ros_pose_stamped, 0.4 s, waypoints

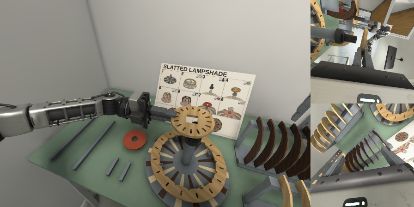R 340 -400 272, 0 0 -100, 72 70 0, 110. L 394 -34 248, -27 -96 5, 0 5 100, 7. Base. Head 2 38. Camera 126 3 505, 78 3 -62, 4 -100 0
right_pose: {position: {x: 0.3398, y: -0.4002, z: 0.2716}, orientation: {x: 0.390, y: 0.921, z: 0.001, w: 0.002}}
right_gripper: {position: 0.1100}
left_pose: {position: {x: 0.3939, y: -0.0337, z: 0.2482}, orientation: {x: 0.683, y: -0.101, z: -0.095, w: 0.717}}
left_gripper: {position: 0.0075}
base: {forward: 0.0000, left: 0.0000, turn_left: 0.000}
head: {pan: 0.042, tilt: 0.669}

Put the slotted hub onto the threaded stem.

right_pose: {position: {x: 0.3396, y: -0.4002, z: 0.2713}, orientation: {x: 0.390, y: 0.921, z: 0.002, w: 0.002}}
left_pose: {position: {x: 0.4019, y: -0.0525, z: 0.2385}, orientation: {x: 0.697, y: -0.120, z: -0.120, w: 0.697}}
left_gripper: {position: 0.0000}
